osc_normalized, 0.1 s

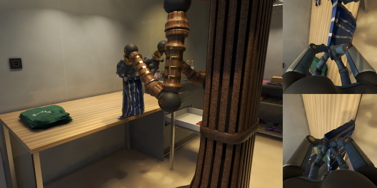R 583 -70 1123, 67 0 -75, -53 71 -47, 11, tips 0 -16 174, 12 1 172, -1 15 173, -14 -3 173. L 583 117 1123, 64 -39 -66, -64 -75 -19, 2, tips 0 13 176, 9 0 172, -2 -8 172, -10 5 174. Base. Camera -467 1038 1319, 68 -70 -22, -72 -69 0

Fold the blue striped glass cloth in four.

[-0.057, -0.003, -0.021, -0.002, 0.026, -0.001, 1.00, 0.000, 0.000, 0.000, 0.000, 0.000, 0.000, 0.000, 0.000, 0.000, 0.000, 0.000, 0.000, -0.053, -0.001, -0.022, -0.003, 0.026, -0.008, 1.00, 0.000, 0.000, 0.000, 0.000, 0.000, 0.000, 0.000, 0.000, 0.000, 0.000, 0.000, 0.000, 0.002, 0.000, 0.000]
